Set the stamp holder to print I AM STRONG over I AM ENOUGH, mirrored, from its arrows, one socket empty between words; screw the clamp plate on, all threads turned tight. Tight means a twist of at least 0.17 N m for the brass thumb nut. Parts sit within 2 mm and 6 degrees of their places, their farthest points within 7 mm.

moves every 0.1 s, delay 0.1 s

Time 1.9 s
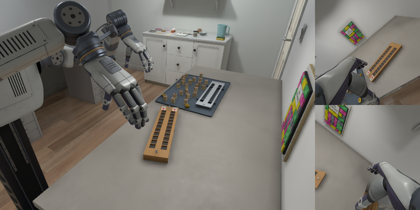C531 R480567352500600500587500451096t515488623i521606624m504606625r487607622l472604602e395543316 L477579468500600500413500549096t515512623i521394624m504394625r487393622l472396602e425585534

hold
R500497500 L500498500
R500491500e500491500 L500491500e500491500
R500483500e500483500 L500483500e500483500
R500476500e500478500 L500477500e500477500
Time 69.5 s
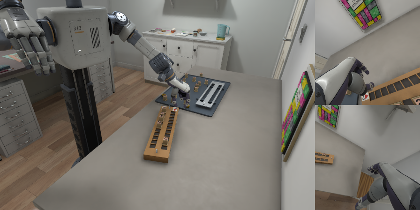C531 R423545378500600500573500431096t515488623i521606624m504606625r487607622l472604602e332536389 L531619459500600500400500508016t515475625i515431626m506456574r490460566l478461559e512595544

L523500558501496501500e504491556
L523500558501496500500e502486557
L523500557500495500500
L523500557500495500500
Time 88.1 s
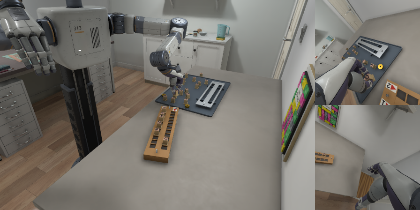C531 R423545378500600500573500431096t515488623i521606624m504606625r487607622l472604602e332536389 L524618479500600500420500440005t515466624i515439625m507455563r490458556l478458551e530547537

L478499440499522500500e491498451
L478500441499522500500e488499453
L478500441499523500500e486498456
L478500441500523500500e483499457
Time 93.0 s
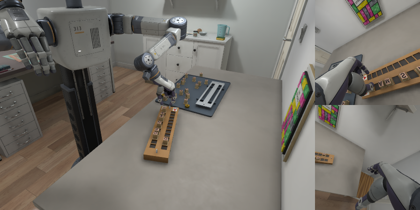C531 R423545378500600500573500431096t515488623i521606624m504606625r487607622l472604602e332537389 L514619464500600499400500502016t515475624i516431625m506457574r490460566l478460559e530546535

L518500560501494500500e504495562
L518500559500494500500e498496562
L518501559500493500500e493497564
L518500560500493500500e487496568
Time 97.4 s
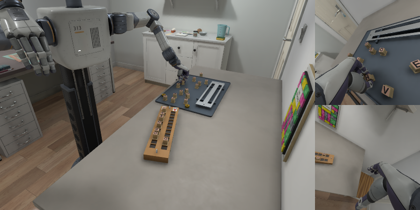C531 R423545378500600500573500431096t515488623i521606624m504606625r487607622l472604602e332536389 L546638567500600500407500464005t515467624i516438625m506457574r490460566l479460559e490544620

Lt501484495i502514495m500500497r500500497l501500497
L500499500i502515495m500500497r500500497
L500494500m500500497r500500497l500500498
L500488500m500500497r500500497l500500498
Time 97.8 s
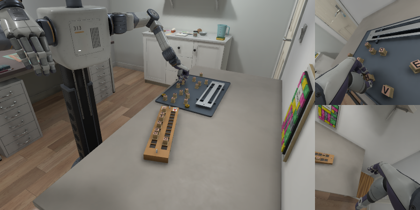C531 R423545378500600500573500431096t515488623i521606624m504606625r487607622l472604602e332536389 L546637567500600500407500464004t515466624i515439625m506456570r490460562l479460556e489544620

L500482500m500500497r500500497l500500498
L500480500
L500487500t502484495m500500497r500499497l500499498
hold
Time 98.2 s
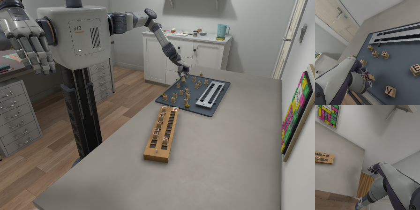C531 R423545378500600500573500431096t515488623i521606624m504606625r487607622l472604602e332536389 L546630567500600500407500464004t515466624i515439625m506456566r490460559l479460553e485544622

Lm500500497l500499498
L501500500
Lt502485495m500499498r500499499l500499499
hold
hold
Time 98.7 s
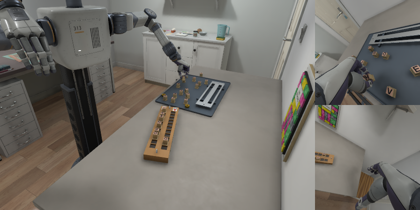C531 R423545378500600500573500431096t515488623i521606624m504606625r487607622l472604602e332536389 L546630567500600500407500464004t515466624i515438625m507455563r490459557l478458551e485544622

L500490499r499498499
L499479496
L496474487500501500500
L494475476500503500500
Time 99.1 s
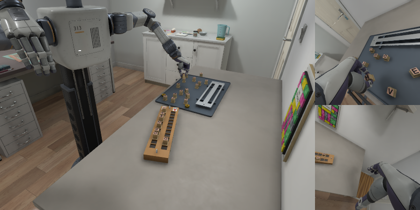C531 R423545378500600500573500431096t515488623i521606624m504606625r487607622l472604602e332536389 L545623564500600500407500464004t515466624i515438625m507455563r490457556l478458551e483543623

L492482460500504500500
L490491448500505500500
L488497440500506500500
L487500439500506500500
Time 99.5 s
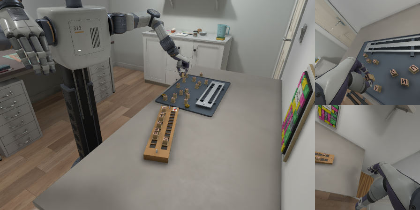C531 R423545378500600500573500431096t515488623i521606624m504606625r487607622l472604602e332536389 L541618544500600500404500471004t515466624i515438625m507455563r490457556l478458551e498544614

L486501439500506500500
L486500439500506501500
L487500439500506501500e544499441
L487500439500506500500
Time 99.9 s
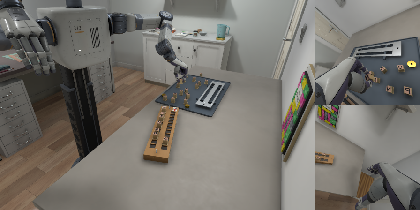C531 R423545378500600500573500431096t515488623i521606624m504606625r487607622l472604602e332536389 L535618518500600500402500480004t515466624i515438625m507455563r490457556l478458551e518545592

L487500439500506500500
L486501438500506501500
L486499438500506500500e519500433
L486499439500506500500e513499435
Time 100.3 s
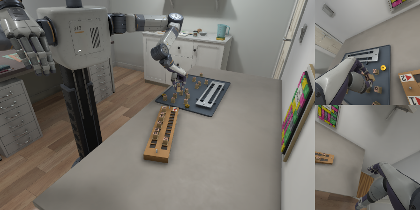C531 R423545378500600500573500431096t515488623i521606624m504606625r487607622l472604602e332536389 L529618492500600500401500489004t515466624i515438625m507455563r490457556l478458551e529545564

L487500438499506500500e507501438
L487500438499506500500e501504438
L486500439500506500500e497504441
L486500440500506500500e493504444
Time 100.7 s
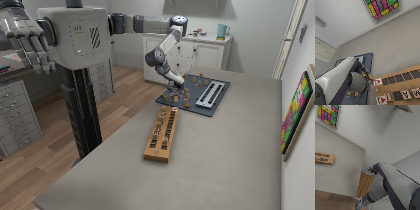C531 R423545378500600500573500431096t515488623i521606624m504606625r487607622l472604602e332536389 L523618465500600500400500497004t515466624i515438625m507455563r490457556l478458551e530546537

L486499438499506500500e489503445
L486500438499506500500e485504446
L487500439500506500500e482503449
L487500438500507500500e478503449
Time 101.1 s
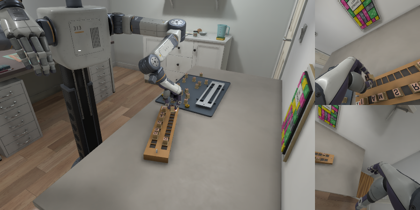C531 R423545378500600500573500431096t515488623i521606624m504606625r487607622l472604602e332536389 L517618439500600501400500506004t515466624i515438625m507455563r490457556l478458551e524548514

L487499439499507500500e475505452
L487500440499506499500e471505453
L487502442499505499500e468506456
L488506446499505500500e466509459
